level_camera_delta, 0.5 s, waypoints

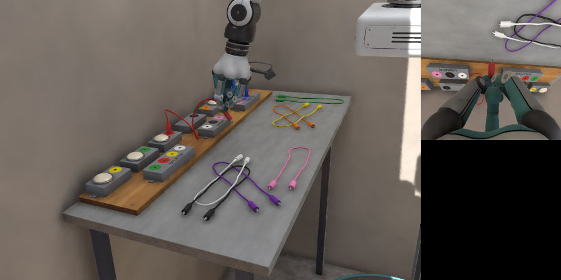R 25 334 1030, -21 98 1, -93 -20 -31, 20, tips 0 22 113, -5 5 130, 4 8 144, 15 -17 85, -9 -2 145. Base. Camera 473, -2 38 92, 100 5 0

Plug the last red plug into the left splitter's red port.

R479496486503503511498t500502499i491500488m489490491r497501508l513507491 B500500500
